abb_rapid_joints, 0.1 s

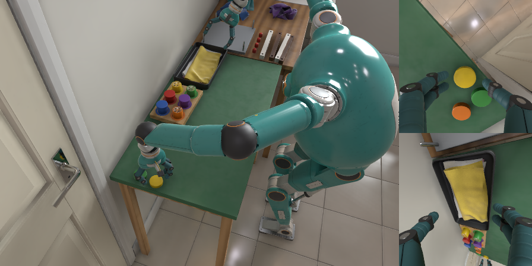R joints 110 98 -85 118 97 -49 -131, 533 -271 137, 40 32 -86, -92 14 -38, 100, tips 0 -59 146, 12 58 147, -12 57 147. L joints 123 88 -119 85 -69 65 58, 523 465 37, -1 0 -100, 71 70 -1, 61, tips 0 40 145, 12 -38 147, -12 -38 146. Torso joints 388. Base. Camera 181 1010 1009, 21 -62 -76, -94 -33 1
T_ROB_R: MoveAbsJ [109.6,98.1,-84.7,117.8,97.3,-49.0,-131.2], vmax, fine, tool0;
T_ROB_R: g_MoveTo 99.6;
T_ROB_R: Set_thumb [0.0,-59.0,145.8];
T_ROB_R: Set_index [11.5,58.0,146.8];
T_ROB_R: Set_middle [-11.5,57.4,146.8];
T_ROB_L: MoveAbsJ [122.6,88.1,-119.1,84.6,-68.8,64.6,57.6], vmax, fine, tool0;
T_ROB_L: g_MoveTo 60.9;
T_ROB_L: Set_thumb [0.0,39.7,145.1];
T_ROB_L: Set_index [11.5,-38.4,146.5];
T_ROB_L: Set_middle [-11.5,-38.2,146.3];
Set_torso [388.5];
Set_base [0.0,0.0,0.0];

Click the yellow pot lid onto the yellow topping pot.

T_ROB_R: g_MoveTo 99.7;
T_ROB_R: Set_thumb [0.0,-58.8,145.7];
T_ROB_R: Set_index [11.5,57.5,146.7];
T_ROB_R: Set_middle [-11.5,57.8,146.8];
T_ROB_L: MoveAbsJ [121.9,87.8,-119.1,84.6,-68.8,64.0,57.8], vmax, fine, tool0;
T_ROB_L: g_MoveTo 62.0;
T_ROB_L: Set_thumb [0.0,39.9,145.1];
T_ROB_L: Set_index [11.5,-39.4,146.5];
T_ROB_L: Set_middle [-11.5,-38.6,146.3];
Set_base [0.1,0.0,0.0];
